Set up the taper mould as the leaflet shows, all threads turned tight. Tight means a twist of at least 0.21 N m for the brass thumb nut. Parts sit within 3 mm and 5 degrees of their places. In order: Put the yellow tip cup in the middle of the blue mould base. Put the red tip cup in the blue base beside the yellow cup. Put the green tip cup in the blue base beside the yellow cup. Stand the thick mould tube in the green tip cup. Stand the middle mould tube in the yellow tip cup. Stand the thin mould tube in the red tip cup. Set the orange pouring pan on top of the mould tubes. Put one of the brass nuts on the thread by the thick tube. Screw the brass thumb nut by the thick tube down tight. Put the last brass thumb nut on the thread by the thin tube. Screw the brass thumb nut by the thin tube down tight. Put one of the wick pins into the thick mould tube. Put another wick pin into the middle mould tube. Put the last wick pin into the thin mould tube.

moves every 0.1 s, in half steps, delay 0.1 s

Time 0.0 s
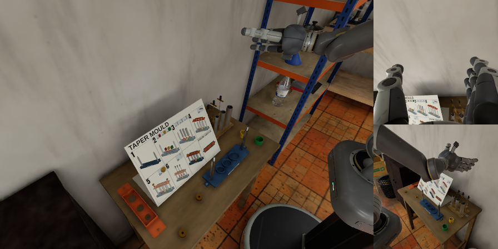C544 R561570442414507550548543576152t500408676i530590678m500590678r470590678e647508331

hold
Ri500503499r500503499
Ri500513494r500513494
Ri500520490r500520490
Ri500527483r500527483
Ri500521485r500521485
Ri500514489r500514489
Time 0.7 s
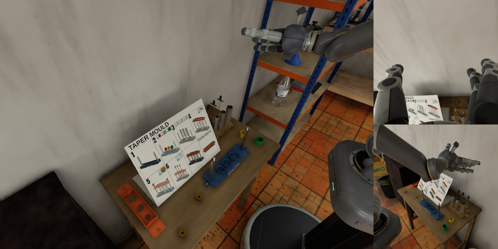C544 R561570442414507550548543576152t500407676i530618663m500590678r470618663e647508331

Ri500507494r500507494
hold
Rt500501500m500499500
R516506501t500509500m500491500
R541516499t500512500m500488500
R549528498497498491500t500511499m500489499
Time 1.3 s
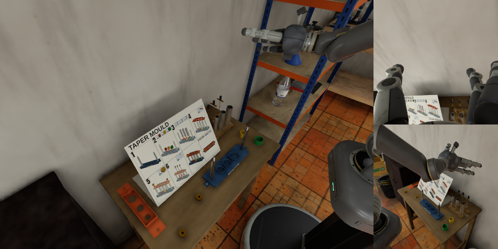C544 R563571442414507550548543576148t500413677i530624657m500584679r470624657e647508331

R541542497495494479500t500509499m500490499
R527552496493490470500t500507500m500489500
R519556497493490466500t500507500m500488500
R516562499494490465500t500507500m500488500
R515568496496490465500t500507500m500488500
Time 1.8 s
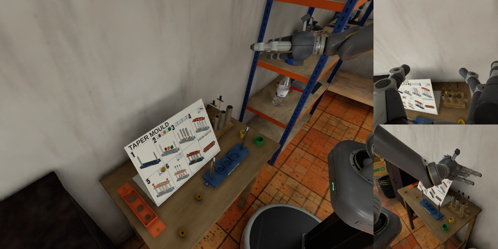C544 R572585441415529544552535578116t500426676i530625657m500566678r470625657e647508332

R513576496498490465500t500508500m500488500
R511586496498490463500t500508499m500488500
R509596495498490465500t500509500m500488500
R507600495499490467500t500509500m500488500
R507604495501492470500t500510500m500488500
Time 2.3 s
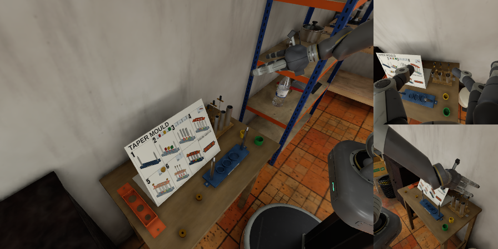C544 R576609440425556535553520582087t500437676i530625657m500547678r470625657e644508342

R507604495502494474500t500510500m500489500
R505604497502494478500t500510500m500495500
R502604498502494478500t500510500m500496500
R502606498503496480500t500511500
R503604496503496484500t500512500
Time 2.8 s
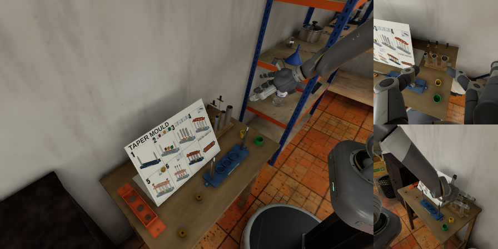C544 R577635439436570532551508586064t500449676i530625657m500536678r470625657e638510357

R503604496503496484500t500501500m500498500
R502606498502498486500t500507499i500497503m500487497r500497503
R502606498502498488500t500505500i500501500m500501500r500501500e454546586
R502604498504498488500t500508499i500498501m500494499r500498501e450554585
R502602498504498490500t500503500i500501499m500507501r500501499e441562577
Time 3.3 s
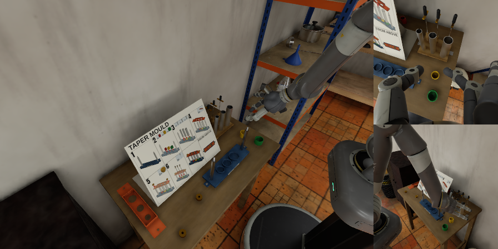C544 R578665438445577531548499588045t500460676i530624658m500529677r470624658e626520380

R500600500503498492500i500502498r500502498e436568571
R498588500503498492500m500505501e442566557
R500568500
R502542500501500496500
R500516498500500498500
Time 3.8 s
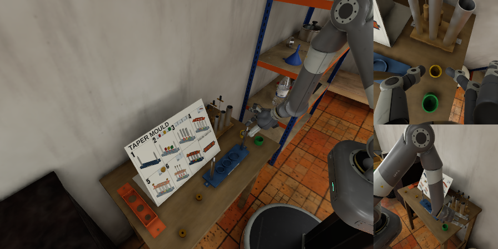C544 R578691438450580531545494589049t500463676i530623659m500535678r470623659e610539399

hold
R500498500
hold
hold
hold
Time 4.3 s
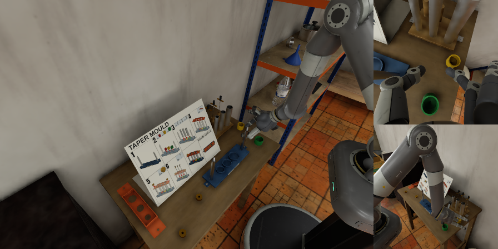C544 R578692438450581532545493589049t500463676i530623659m500535678r470623659e609539399

R499478518500510500500
R497462540500520502500
R495476558502528502500
R493500568502530500500
R493522554502524500500e474526512
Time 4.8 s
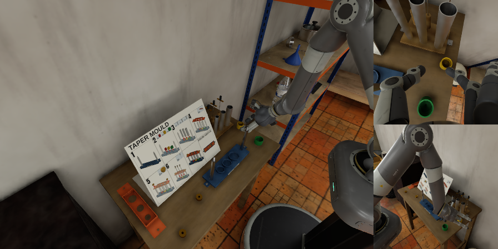C544 R577687448455580540559494581049t500463676i530623659m500535678r470623659e608537396

R497530530502516500500
R500522510502510500500
hold
R500502500
hold
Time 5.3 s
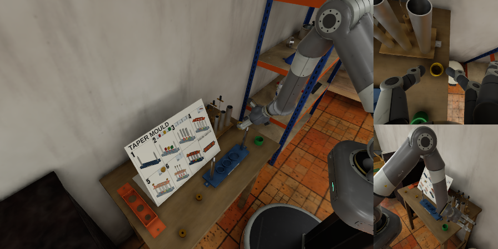C544 R577692454459579545567493574049t500463676i530623659m500535678r470623659e604541398

R500502502t500504500i500502498m500497500r500502498
R499518506t500506499i500501499m500491498r500501499
R500534510t500503500i500502498m500497500r500502498
R501540508t500507499i500501499m500489498r500501499
R501536504t500500501i500504497m500502501r500504497
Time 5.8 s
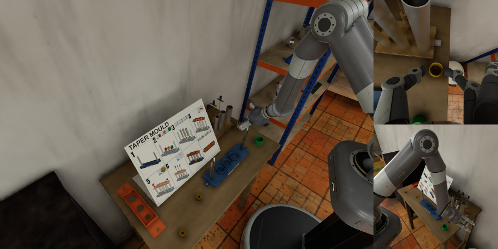C544 R577697456459579545567493574039t500467675i530622659m500529677r470622659e601547402

R500528500
R500518498t500497501i500502498m500506501r500502498
R502518500t500496501m500503500
Rm500501500e499510508
Rt500495502
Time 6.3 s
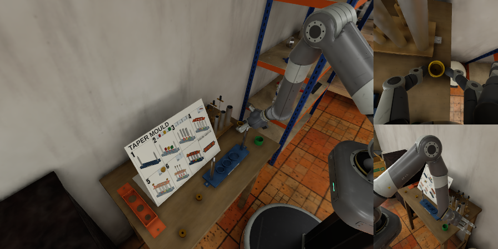C544 R577700456458579545568495573039t500469675i530625657m500532678r470625657e602550404

Rt500494502
R500518498
R500524500t500494502
R498530502
Rt500493503
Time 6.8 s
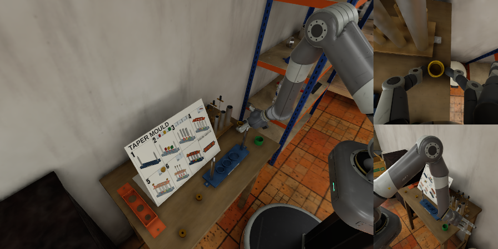C544 R577700456457578545568495573040t500469674i530625657m500532678r470625657e602550405

hold
Rt500492504
Rt500491504
R500530502
R500534502t500490504
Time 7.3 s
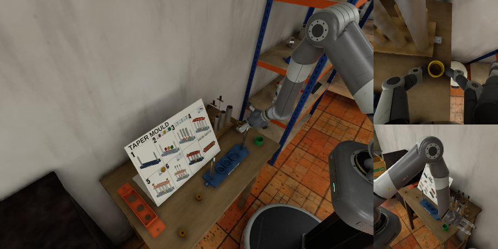C544 R577700456456578544567496574040t500469675i530625657m500532678r470625657e603550405

R498540502
Rt500489504
hold
Rt500488505
R498540502t500488505
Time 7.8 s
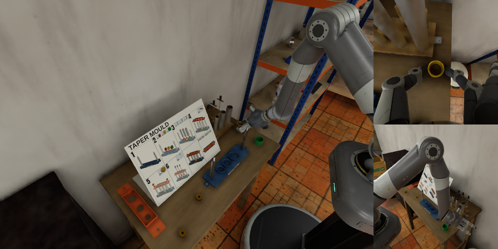C544 R577701456455578544567497574040t500468675i530625657m500532678r470625657e604550406

Rt500496503m500496500
Rt500502502m500495500
R496542501t500503501m500495500
R499542504t500502501m500495500
R501538506t500498501m500497499
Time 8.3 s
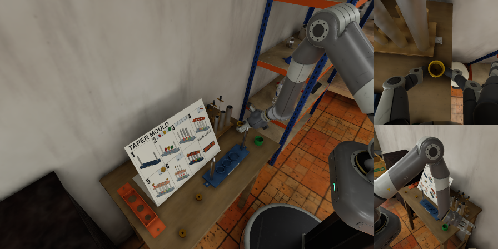C544 R576701456455578543567498574034t500472674i530625657m500529678r470625657e604550406

R501524506t500500501i500494505m500494498r500494505
R501506504i500493506r500493506
R499476504i500492506r500492506
R498442502i500492506r500492506e505448458
R492412499t500503500i500492506r500492506e527426446
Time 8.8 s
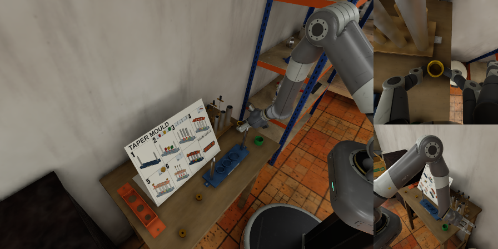C544 R576697457458579544567495574034t500469675i530617663m500526677r470617663e604544401

R492400497t500502500i500492505m500497500r500492505e541420438
R488398496i500496503r500496503
R487398496i500499501r500499501
R483398491t500503499m500496499
R480402487t500504499i500499500r500499500
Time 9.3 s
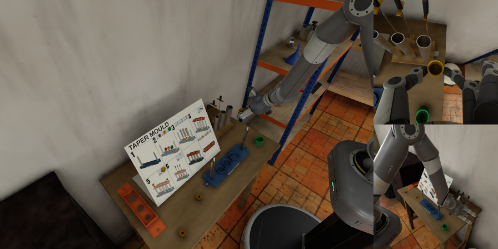C544 R574673456459579545568493573034t500470675i530610669m500527678r470610669e614527386

R475404482m500495498
R470406475i500498501r500498501
R465412464500506500500i500498501m500495499r500498501
R464424458500514500500
R470454463498512500500
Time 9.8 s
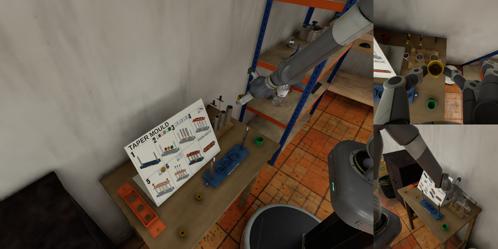C544 R566644448461579547570493571033t500470675i530607670m500526678r470607670e628513361

R483480477498508500500
R492492489500506502500m500496499
R492494487500504500500i500501500r500501500
R490492484500504500500i500502499r500502499
R492490489500506500500i500502499r500502499
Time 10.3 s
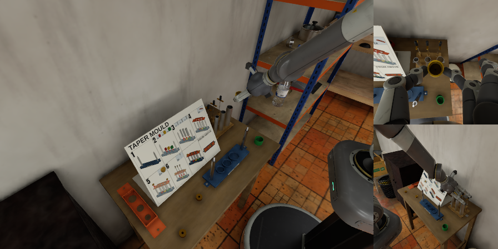C544 R562638442464580549575493566033t500470675i530607670m500526678r470607670e627511353

R492492489500506500500i500502499r500502499
R490490486500506500500
R492490485502506500500
R492490487502506500500
R490490484500506500500
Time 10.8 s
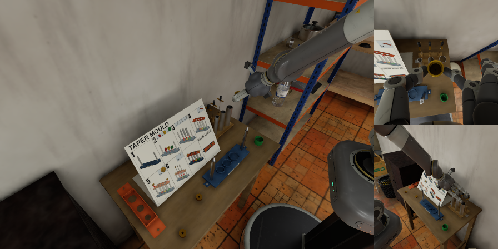C544 R560636439466579551578494562033t500470675i530610669m500526678r470610669e625511348

R489492482500506500500
R491496482500508500500
R489498478500508500500
R489496478500508500500e485502469
R491496478500508500500e486502471
